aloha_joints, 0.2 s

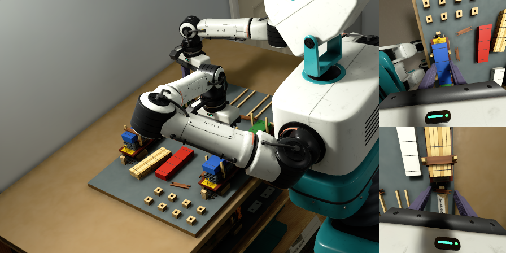R joints 87 16 -86 32 -90 87 -58, 655 -218 36, 3 10 -99, 96 -27 0, 74. L joints 120 26 -110 117 -68 73 -10, 354 73 105, 0 0 -100, 100 -6 0, 42. Torso joints 344. Base. Camera -486 1152 1203, 53 -61 -58, -81 -56 -15
[2.091, 0.447, -1.927, 2.050, -1.195, 1.269, -0.173, 0.33, 1.525, 0.278, -1.494, 0.561, -1.563, 1.512, -1.019, 0.58, 0.344, 0.000, 0.000, 0.000]

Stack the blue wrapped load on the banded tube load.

[2.083, 0.446, -1.934, 2.054, -1.209, 1.258, -0.169, 0.23, 1.516, 0.277, -1.495, 0.558, -1.564, 1.503, -1.021, 0.58, 0.344, 0.000, 0.000, 0.000]
